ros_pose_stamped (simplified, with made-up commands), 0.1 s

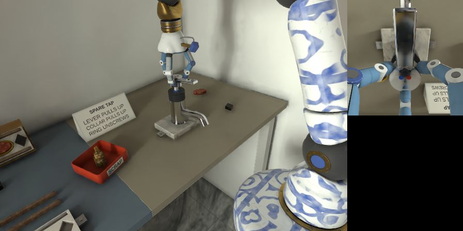R 519 21 184, 1 0 -100, 50 87 0, 41, tips 0 -28 146, 24 14 146, -25 15 146. Base. Camera -7 458 473, 67 -52 -53, -66 -75 -9
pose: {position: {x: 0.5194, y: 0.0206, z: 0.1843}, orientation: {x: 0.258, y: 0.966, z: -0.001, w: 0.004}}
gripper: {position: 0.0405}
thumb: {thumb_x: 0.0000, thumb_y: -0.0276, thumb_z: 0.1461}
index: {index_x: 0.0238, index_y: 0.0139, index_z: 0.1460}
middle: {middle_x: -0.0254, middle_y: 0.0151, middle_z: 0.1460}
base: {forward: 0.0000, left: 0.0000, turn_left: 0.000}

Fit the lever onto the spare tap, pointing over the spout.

pose: {position: {x: 0.5194, y: 0.0207, z: 0.1760}, orientation: {x: 0.258, y: 0.966, z: -0.001, w: 0.003}}
gripper: {position: 0.0255}
thumb: {thumb_x: 0.0000, thumb_y: -0.0066, thumb_z: 0.1368}
index: {index_x: -0.0017, index_y: -0.0012, index_z: 0.1317}
middle: {middle_x: 0.0014, middle_y: -0.0010, middle_z: 0.1315}
base: {forward: -0.0002, left: -0.0001, turn_left: 0.000}
